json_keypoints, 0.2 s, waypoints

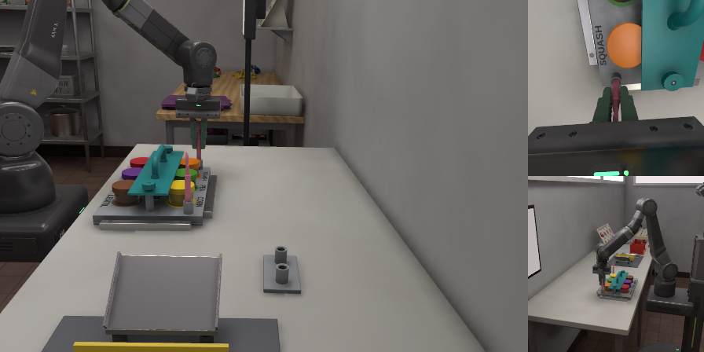R 451 171 953, 0 0 -100, -100 -1 0, 11. Base. Camera 558 -971 1268, 6 94 -33, 100 -5 4
{"arm": {"points": [450.8, 171.3, 1072.9, 466.3, 171.6, 952.9, 435.0, 171.2, 952.9]}, "base": [0.0, 0.0, 0.000]}

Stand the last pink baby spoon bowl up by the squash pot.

{"arm": {"points": [450.9, 171.0, 1072.4, 474.9, 171.3, 952.4, 426.7, 170.7, 952.4]}, "base": [0.0, 0.1, 0.000]}
